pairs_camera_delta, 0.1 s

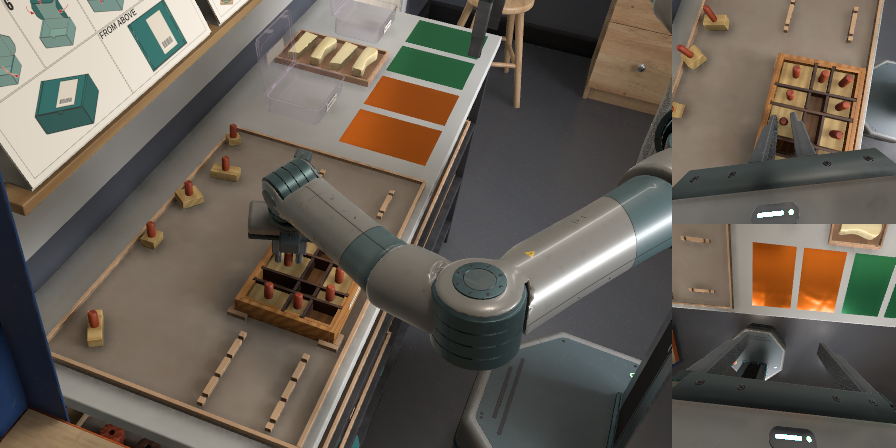R 301 -380 1506, -8 74 66, 41 -58 70, 128. L -81 52 1278, -8 39 92, 100 6 6, 23. Base. Camera 953, 8 -74 -66

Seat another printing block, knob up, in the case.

R: rotation rx=+0.0 ry=-0.1 rz=+0.1 | L: position x=+0 y=-12 z=-11 | base forward=+0 left=+0 turn_left=+0.0
